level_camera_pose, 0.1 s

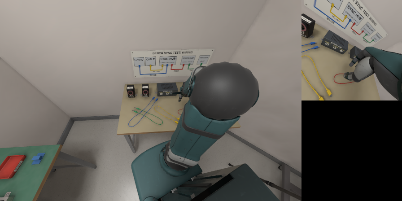R 220 564 503, 0 100 4, 31 -4 95, 15, tips 15 25 125, 15 67 125, 6 44 74. Base. Head -23 50. Camera 803, 0 76 65, 100 0 0
R555641376500600504531496595015t500500500i500500500m500500500 B500500500 E500500

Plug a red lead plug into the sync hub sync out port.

R572648378502600504543495590015
